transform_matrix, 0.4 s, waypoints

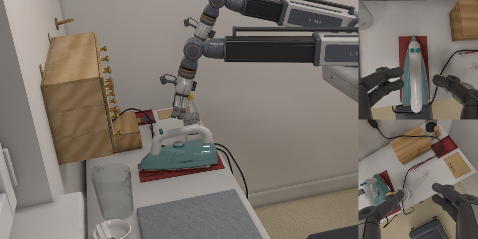R 665 -288 318, 47 -9 -88, -42 -90 -13, 49, tips 0 -34 145, 12 33 146, -12 33 146. L 787 -42 203, 35 -10 -93, -13 -99 6, 45, tips 0 32 130, 12 -30 130, -12 -30 131. Camera 988 1544 867, -12 -91 -39, -98 18 -11
right matrix: 0.779 -0.420 0.465 0.665 -0.428 -0.899 -0.095 -0.288 0.458 -0.125 -0.880 0.318; gripper: 0.049; thumb: 0.000 -0.034 0.145; index: 0.012 0.033 0.146; middle: -0.012 0.033 0.146
left matrix: 0.929 -0.131 0.346 0.787 -0.102 -0.990 -0.101 -0.042 0.356 0.059 -0.933 0.203; gripper: 0.045; thumb: 0.000 0.032 0.130; index: 0.012 -0.030 0.130; middle: -0.012 -0.030 0.131

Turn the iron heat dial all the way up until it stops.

right gripper: 0.050
left matrix: 0.939 0.035 0.341 0.789 0.059 -0.996 -0.061 -0.042 0.338 0.078 -0.938 0.120; index: 0.012 -0.031 0.130; middle: -0.012 -0.031 0.130
